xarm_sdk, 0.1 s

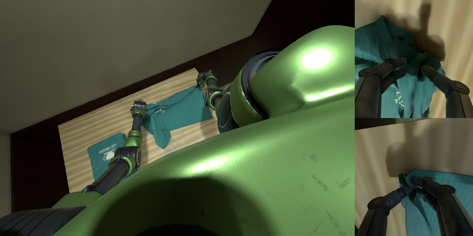R 565 -569 42, 9 0 -100, -99 7 -9, 0, tips 0 -8 144, 12 4 146, -12 5 146. L 581 -13 53, 0 0 -100, 99 -14 0, 25, tips 0 21 144, 12 -21 146, -12 -21 146. Base. Camera 82 -32 975, 31 -19 -93, -52 -85 0
right.set_servo_cartesian([565.3, -568.8, 42.1, -174.8, 0.4, -93.9])
right.set_gripper_position(0)
right.move_thumb(0.0, -8.1, 144.0)
right.move_index(11.5, 4.2, 145.5)
right.move_middle(-11.5, 4.7, 145.5)
left.set_servo_cartesian([580.7, -12.7, 52.9, 179.9, -0.2, 82.0])
left.set_gripper_position(169)
left.move_thumb(0.0, 21.1, 144.4)
left.move_index(11.5, -21.0, 145.8)
left.move_middle(-11.5, -21.2, 145.7)
base.move(0.0, 0.0, 0.0)

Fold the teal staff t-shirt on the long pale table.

right.set_servo_cartesian([565.4, -568.9, 41.9, -174.8, 0.4, -93.9])
right.move_thumb(0.0, 18.0, 127.5)
right.move_index(11.5, -16.2, 134.0)
right.move_middle(-11.5, -16.1, 133.8)
left.set_servo_cartesian([579.3, -12.2, 36.5, 179.8, -0.1, 82.0])
left.set_gripper_position(219)
left.move_thumb(0.0, 25.3, 145.3)
left.move_index(11.5, -24.0, 146.4)
left.move_middle(-11.5, -24.4, 146.3)
base.move(-0.1, 0.0, 0.0)
